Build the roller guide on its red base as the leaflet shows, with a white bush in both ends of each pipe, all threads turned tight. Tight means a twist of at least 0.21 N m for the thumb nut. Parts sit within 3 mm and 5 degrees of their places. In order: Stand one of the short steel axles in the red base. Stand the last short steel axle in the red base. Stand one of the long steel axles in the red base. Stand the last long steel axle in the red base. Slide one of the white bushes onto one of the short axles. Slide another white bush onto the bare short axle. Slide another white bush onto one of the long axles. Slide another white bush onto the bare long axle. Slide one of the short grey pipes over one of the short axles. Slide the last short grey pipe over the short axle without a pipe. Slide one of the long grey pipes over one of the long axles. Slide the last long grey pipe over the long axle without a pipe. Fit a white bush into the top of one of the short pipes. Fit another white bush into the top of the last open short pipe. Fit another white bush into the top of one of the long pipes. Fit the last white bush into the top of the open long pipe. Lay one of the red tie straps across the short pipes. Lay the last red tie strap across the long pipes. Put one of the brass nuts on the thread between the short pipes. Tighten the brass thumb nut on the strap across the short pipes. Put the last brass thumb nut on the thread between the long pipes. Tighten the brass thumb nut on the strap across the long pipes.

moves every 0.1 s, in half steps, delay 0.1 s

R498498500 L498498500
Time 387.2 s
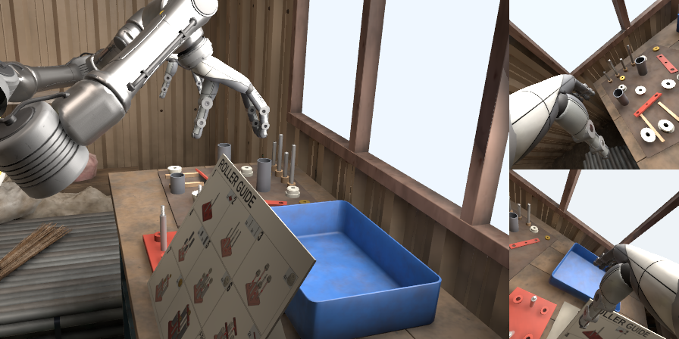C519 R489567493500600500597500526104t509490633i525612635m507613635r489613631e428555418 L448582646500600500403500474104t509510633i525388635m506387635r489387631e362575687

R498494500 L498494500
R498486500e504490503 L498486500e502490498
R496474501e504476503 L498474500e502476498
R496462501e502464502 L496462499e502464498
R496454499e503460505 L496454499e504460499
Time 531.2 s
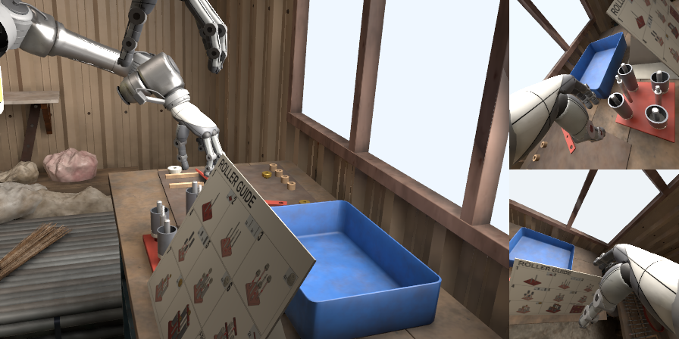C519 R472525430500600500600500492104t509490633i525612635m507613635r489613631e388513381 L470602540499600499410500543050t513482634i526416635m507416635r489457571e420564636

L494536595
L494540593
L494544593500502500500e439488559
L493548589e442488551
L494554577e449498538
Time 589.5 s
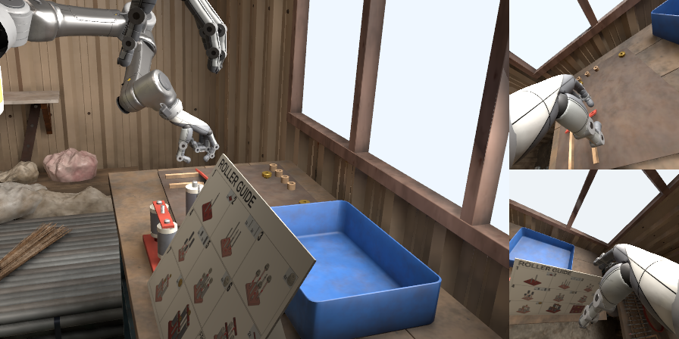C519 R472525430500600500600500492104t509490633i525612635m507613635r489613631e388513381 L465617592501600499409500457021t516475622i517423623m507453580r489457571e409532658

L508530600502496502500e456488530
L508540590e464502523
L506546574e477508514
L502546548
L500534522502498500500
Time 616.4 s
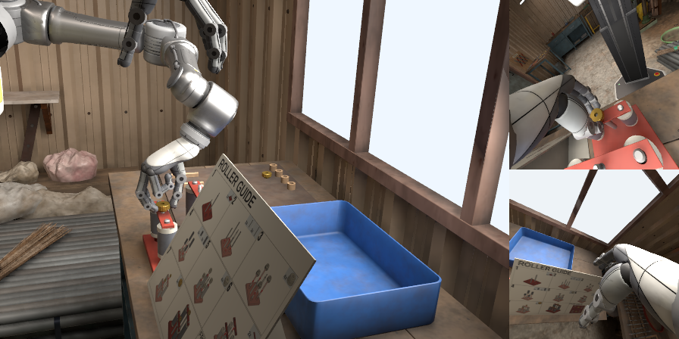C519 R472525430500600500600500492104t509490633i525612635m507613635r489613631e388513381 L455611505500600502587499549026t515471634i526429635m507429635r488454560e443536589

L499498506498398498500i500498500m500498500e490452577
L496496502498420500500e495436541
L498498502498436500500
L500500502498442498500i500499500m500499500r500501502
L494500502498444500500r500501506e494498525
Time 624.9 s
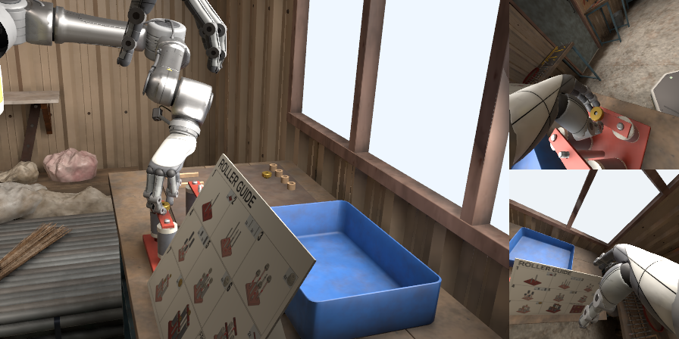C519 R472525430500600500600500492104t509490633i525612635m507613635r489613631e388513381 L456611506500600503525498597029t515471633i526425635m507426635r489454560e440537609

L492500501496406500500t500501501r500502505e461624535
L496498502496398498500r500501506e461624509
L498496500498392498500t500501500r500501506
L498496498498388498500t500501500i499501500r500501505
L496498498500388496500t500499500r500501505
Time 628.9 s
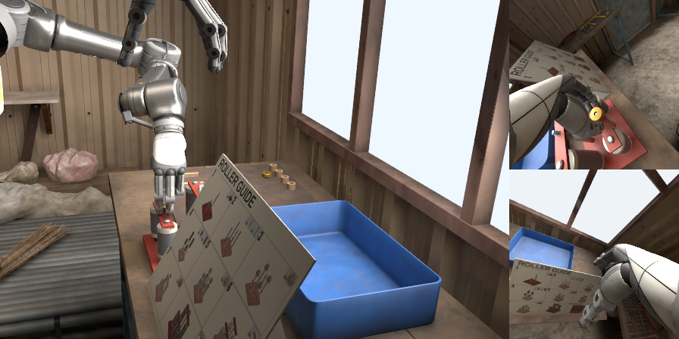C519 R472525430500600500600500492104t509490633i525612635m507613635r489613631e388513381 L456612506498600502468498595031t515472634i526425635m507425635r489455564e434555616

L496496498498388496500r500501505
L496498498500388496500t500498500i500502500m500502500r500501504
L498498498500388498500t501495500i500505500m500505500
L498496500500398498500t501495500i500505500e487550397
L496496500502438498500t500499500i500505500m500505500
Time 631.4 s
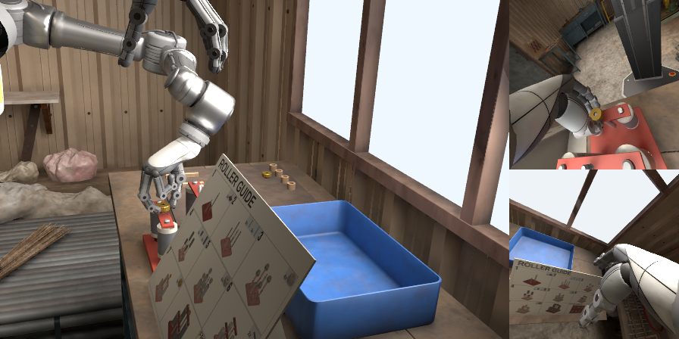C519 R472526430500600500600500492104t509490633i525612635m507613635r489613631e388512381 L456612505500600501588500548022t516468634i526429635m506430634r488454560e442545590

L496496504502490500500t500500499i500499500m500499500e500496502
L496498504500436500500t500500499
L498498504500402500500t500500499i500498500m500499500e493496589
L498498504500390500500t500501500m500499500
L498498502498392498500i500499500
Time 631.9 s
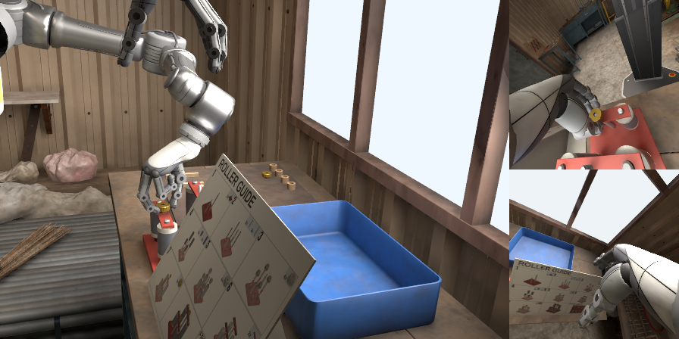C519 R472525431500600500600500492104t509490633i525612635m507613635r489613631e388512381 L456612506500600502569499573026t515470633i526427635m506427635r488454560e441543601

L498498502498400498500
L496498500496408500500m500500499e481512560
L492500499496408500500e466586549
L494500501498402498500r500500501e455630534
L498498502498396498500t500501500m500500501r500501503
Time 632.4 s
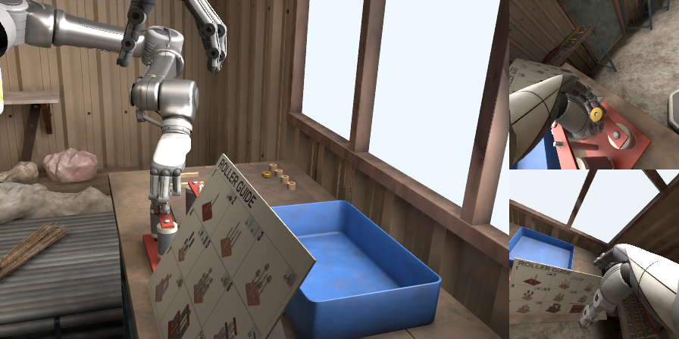C519 R472525430500600500600500492104t509490633i525612635m507613635r489613631e388513381 L456612505498600502494498600028t515471634i526426635m506427634r488454560e437548615

L498496500498390498500r500502504
L496498498498388496500t500501500m500499501r501501505
L496498498500388496500r501502508
L498498500500388498500t500498500i500503500m500503500
L498498500500390498500t500497500i500504500m500504500
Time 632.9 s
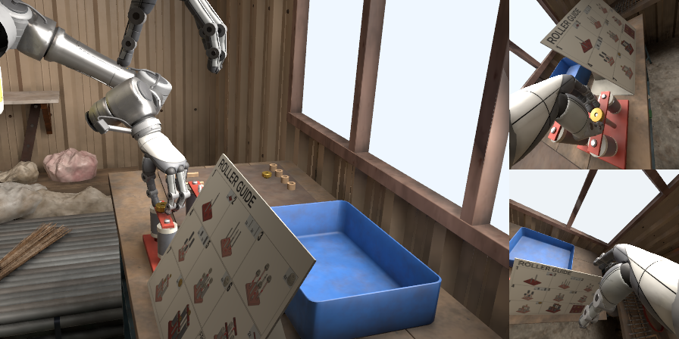C519 R472525430500600500600500492104t509490633i525612635m507613635r489613631e388513381 L456612505498600499412499548030t515472634i526426635m506426635r489456567e428575606

L496498500502422498500t500501500i500504500m500505500e489534417
L496498500504466498500t500499500i499500500m500499500
L498498502502492498500t500495499i499501499m500501499r500499499
Lt501489498i499503499m500503498r500500497
Lt501491498i500503499m500503499r500500497
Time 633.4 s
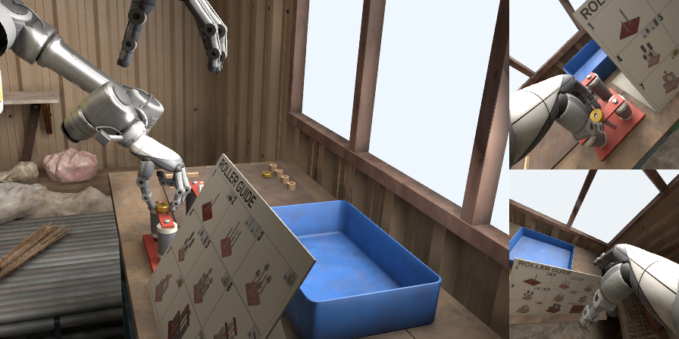C519 R472525430500600500600500492104t509490633i525612635m507613635r489613631e388512381 L456611505500600499400499494026t515471634i525430635m506430635r489456570e425583591

L498498502500532500500t500494499i500501500m500501500r500500497
L500498502500578500500t500494499i500502500m500501500r500500497
L500498502500604500500t500493498i500503499m500502499r500500497e518442601
L500498504498610500500t500491498i500503499m500503499r500500497
L498498504498612500500t500489498i499503499m500504499r500499497
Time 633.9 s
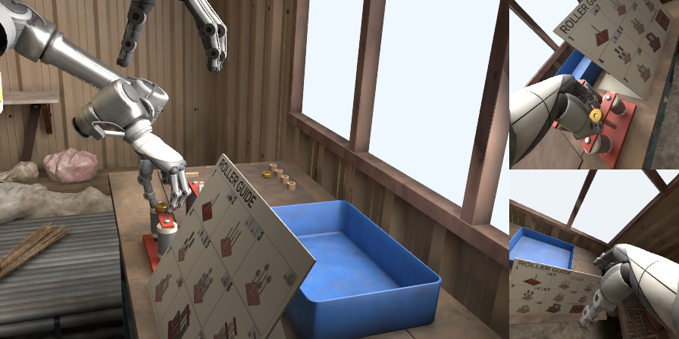C519 R472525430500600500600500492104t509490633i525612635m507613635r489613631e388512381 L455612505499600500408499540024t515470634i525431635m506431634r489457566e428576604

L500498504498612502500t500490498r500499497
L500498504498608502500t500489498i499506499m500506499
L500498504496602502500t500490497m500506498r500499498
L500498504496598502500t500490497
L502498504498596502500t500490498r500499499
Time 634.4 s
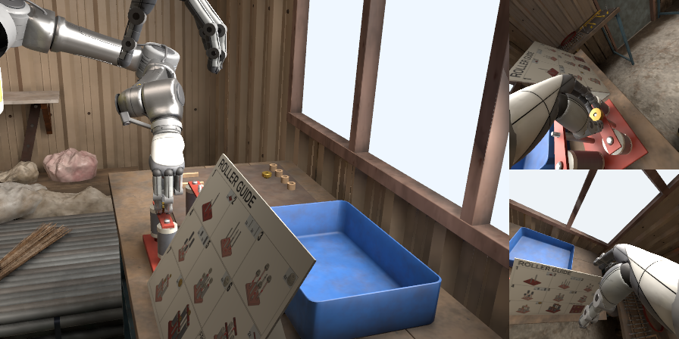C519 R472525430500600500600500492104t509490633i525612635m507613635r489613631e388512381 L455612505499600502486498599022t515469634i525430635m507431635r489455562e435552615

L502496502500596502500t500490498r499498499
L500496502498602502500t500491498
L498496502498610502500t500491497i499507498
L498496502500612502500t500491498
L498496500502602502500t500494499i499505499m500505499
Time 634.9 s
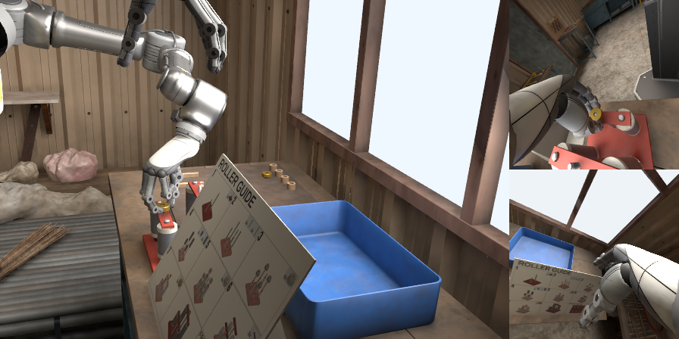C519 R472525430500600500600500492104t509490633i525612635m507613635r489613631e388512381 L456612505500600501572499570022t516468634i526430635m507430635r488453560e441545598

L496496502502560502500t500498500i500501500m500502500
L496498502500510500500t500501500i500499500m500499500
L498498504500452498500e499498540
L498498504500410500500i500499500m500499500
L498498504500392500500t500500499i500499500m500499500
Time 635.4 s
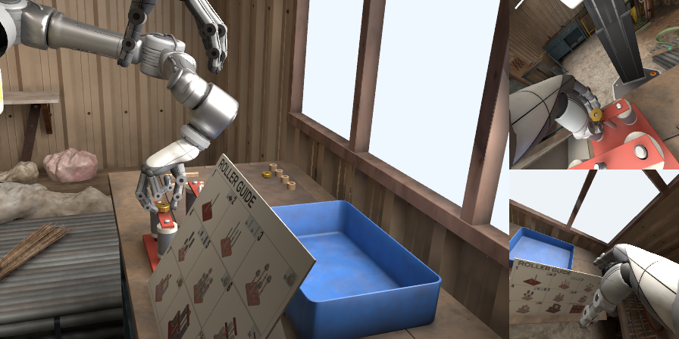C519 R472525430500600500600500492104t509490633i525612635m507613635r489613631e388512381 L456612505500600501590499544026t515470634i526428635m507429635r488453560e442545589

L498500504500390500500t500502500i500498500m500498500e486488594
L498500502498396500500m500498499
L498498500498404498500e481504566
L494498501498404498500r500500501e468572551
L494498501496400498500r500501502e457614536
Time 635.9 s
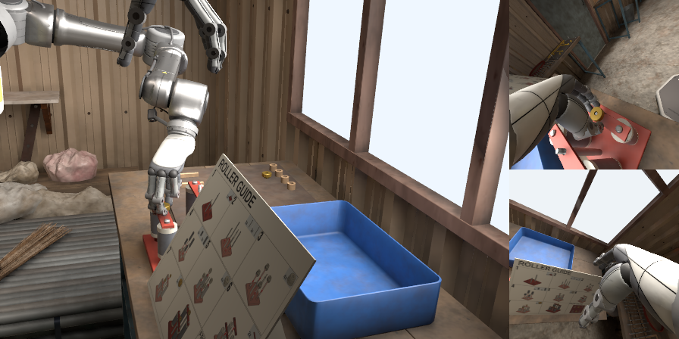C519 R472525430500600500600500492104t509490633i525612635m507613635r489613631e388512381 L456612506499600503515498599030t515472634i526426636m507426635r488453560e438543611

L496498502496394498500t500501500r500502505
L496498502498390498500m500500501r500501506
L498498500500388496500r501501506
L500498498500388496500i500501500m500499500r501502507
L498500498500388498500t500497500i500504500m500503500
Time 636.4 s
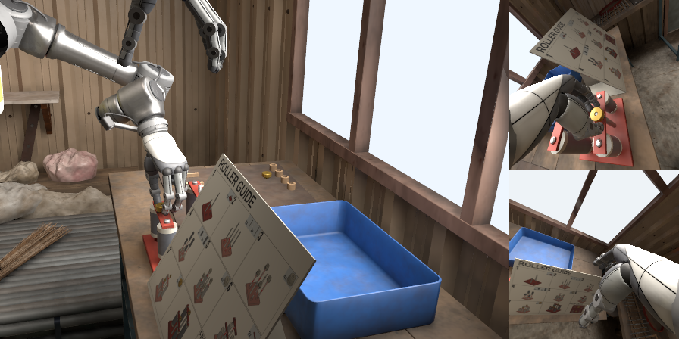C519 R472525430500600500600500492104t509490633i525612635m507613635r489613631e388512381 L456612506498600499419499559031t515473634i526426636m507425635r489455568e428575607

L498500502502388498500t501496500i500505500m500505500e487558391
L496498502502416498500t500501500i500505500
L496496500502462498500t500499500i500501500m500500499
L498498502t500494499i499502499m500501499r500500499
Lt501489498i499504499m500503499r500500497
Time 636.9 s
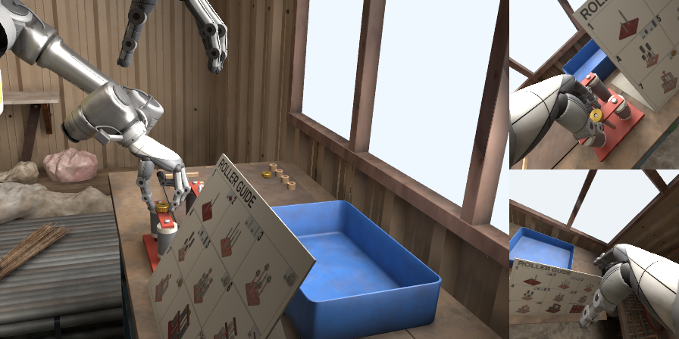C519 R472525430500600500600500492104t509490633i525612635m507613635r489613631e388513381 L455612505499600498400499495027t515473634i526430636m507429635r489457572e425584591

Lt501486496i499506498m500505498
L498498502502528500500t501487497m500504499r500500497
L500498502500572500500t501487497i499507498m500505499r500500497e516460573
L500498502500602500500t501487497r500500497
L498498504498612500500t501487497m500504499r500500497
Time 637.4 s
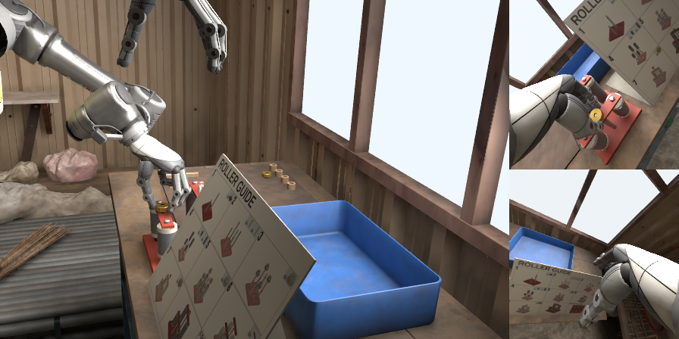C519 R472525430500600500600500492104t509490633i525612635m507613635r489613631e388513381 L456612505499600500404499529023t515471634i526431635m507431635r489457567e428577603

L498498502498612500500t501487497r500500497e517424583
L498498502498612502500t501487497r500499497
L498498502498608502500t501487497r500499497
L498498504496602502500t500488497
L498498504498598502500t500488497r500499498
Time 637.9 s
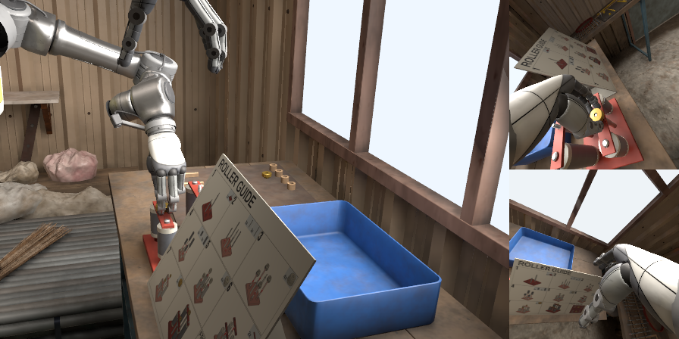C519 R472525430500600500600500492104t509490633i525612635m507613635r489613631e388513381 L455612505500600502466498594023t515470634i526431635m507431635r489456563e433558616

L500498504498596502500t500488497m500505498e530438455
L500498502498596502500t500489497i499508498r499499499
L498498502498602502500t500489497r499498499
L498498502500610502500t500489497
L496498502500612502500t500490497
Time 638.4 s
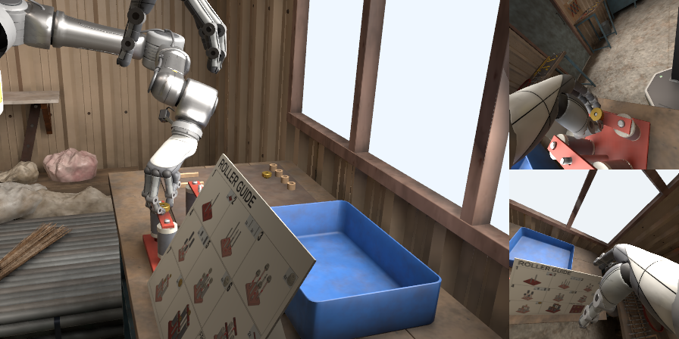C519 R472525430500600500600500492104t509490633i525612635m507613635r489613631e388513381 L456612505500600501554499584023t515469634i526430636m507430635r489454561e440545604

L496496502502604502500t500492498i499507498m500505498
L496496502502564500500t500497500i500502500m500502500e506492423
L496498504502516500500t500499500i500499500m500499500
L499498506502458500500t500500499
L498500504500412500500t500500499i500499500m500499500e495504579
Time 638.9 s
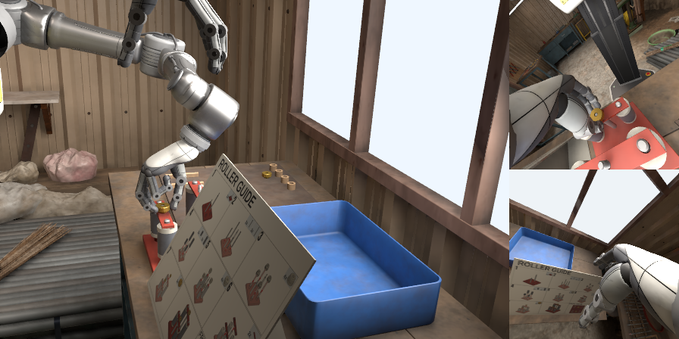C519 R472525430500600500600500492104t509490633i525612635m507613635r489613631e388512381 L456612505500600501595500531025t515470634i526429636m507429635r488453560e442545585

L498498504500392500500t500501500i500498500m500499500
L498498504498390500500t500502501i500497500m500498500
L498498502498394498500t500502500
L496498500498402498500m500499499
L494498499496404500500e469562555
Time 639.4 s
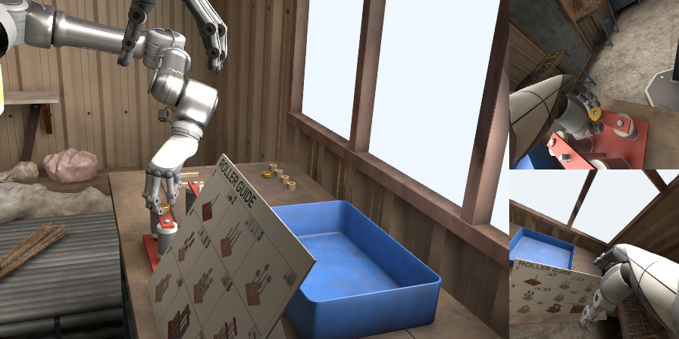C519 R472525430500600500600500492104t509490633i525612635m507613635r489613631e388513381 L456612506499600503533498594030t515472634i527425636m507426635r488453560e439543608

L494498501496400500500m500501500r500501501e457616538
L496498502496394498500m500500501r500502505
L496496500498388496500t500501501i499500500r500501505
L496496498498386496500r501501506
L498496496498388498500r501501506
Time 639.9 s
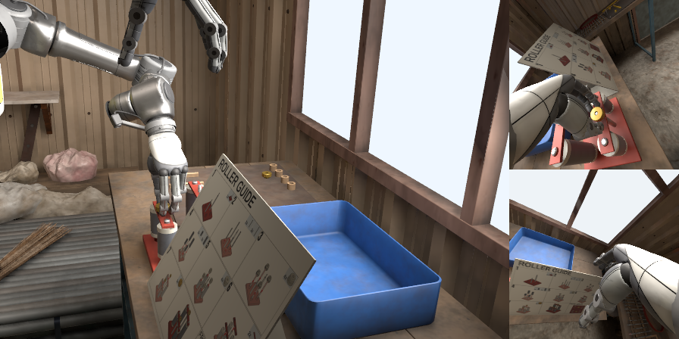C519 R472525431500600500600500492104t509490633i525612635m507613635r489613631e388513381 L456612506498600501443498582031t515472634i526425636m507426635r489455564e430566614

L498498498500388498500t500497500i500505500m500504500r501502506
L498498500502388498500t501494500i500506500m500506500r500501504e485556391
L496498502502412498500t500497500i500506500
L496498500502456498500t500495499i500501499m500500499
Lt501491497i499502498m500501498r500500497
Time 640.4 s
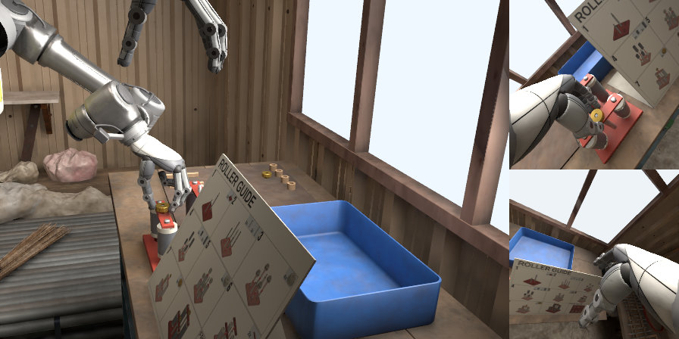C519 R472525430500600500600500492104t509490633i525612635m507613635r489613631e388512381 L456612506499600498400499499025t515472635i526430636m507431636r489456571e425583592

Lt501487496i499504498m500503498
L498498502500500498500t501488497r500500497
Lt501488497i500505499m500504499r500500497
Lt501488497r500500497
L500498502500524500500t501488497i499505499r500500497
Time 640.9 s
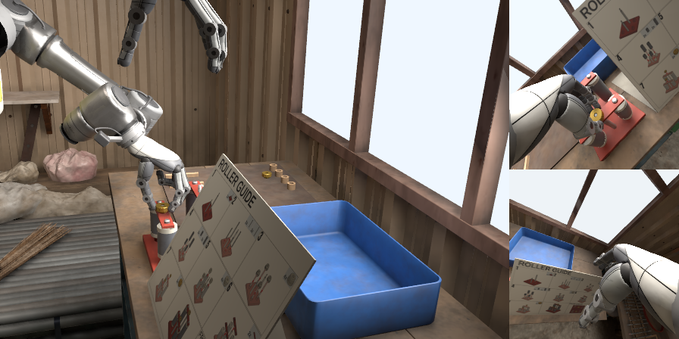C519 R472525430500600500600500492104t509490633i525612635m507613635r489613631e388512381 L455612505500600499400500494023t515470634i525431635m507431634r489456568e425584590

L500498502500570500500t501488497r500500497e516462573
L500498502498602500500t501488497r500499497
L498496504498610502500t501488497r500499497
L498496504498612502500t500488497e519424585
L500498502498612500500t500489497r500499498
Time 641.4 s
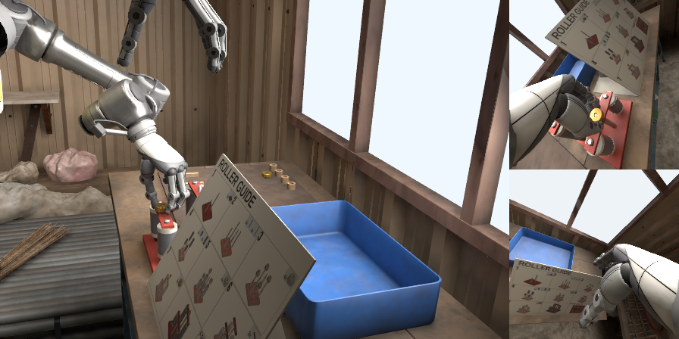C519 R472525430500600500600500492104t509490633i525612635m507613635r489613631e388512381 L455612505499600501416499555023t515469634i525430635m507431634r489455563e428574607

L498498502496610502500t500489497
L498498502496606502500t500489497r500499499
L500498504498602502500t500489497r500499499
L500496504498598502500t500489497
L500496502498596502500t500490498m500505498
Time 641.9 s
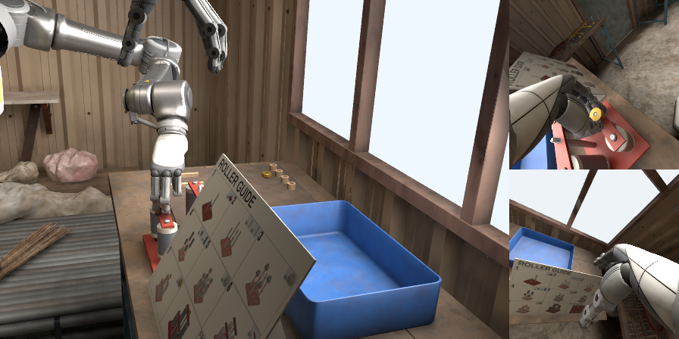C519 R472525430500600500600500492104t509490633i525612635m507613635r489613631e388513381 L456612506500600502502498600022t515469634i525430635m507430635r489454561e437548614

L500496502498602502500t499491498i499507498
L498496502500610502500t499491498
L496496500500612502500t499491498
L496496500500604502500t499493498i499506498m500505498
L496496502500564502500t500497500i500502500m500501500
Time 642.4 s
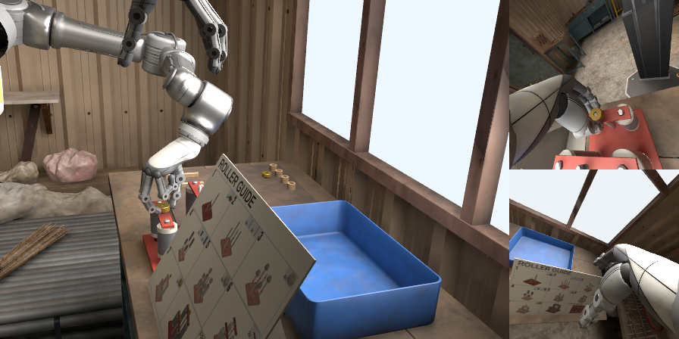C519 R472525430500600500600500492104t509490633i525612635m507613635r489613631e388513381 L456612505500600501584499555022t516468634i525429635m507430635r489454560e442546593

L496496502502516500500t500499500i500499500m500499500
L498496504502458498500t500500499e499496534
L498498504500412500500t500500499i500498500m500499500
L498498504500392500500t500501500m500499500
L498498504500390500500i500498500m500499500e486490596
